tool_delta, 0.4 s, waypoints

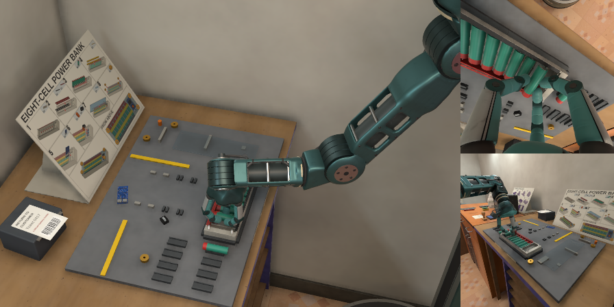R -19 1214 1056, -8 100 2, -25 0 -97, 16, tips 0 -22 153, 11 6 149, -11 7 149. Base. Camera 1267, 0 68 73, 100 0 0

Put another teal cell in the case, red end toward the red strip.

R501500507499509500485t500513495i493496496m506496497 B500500500
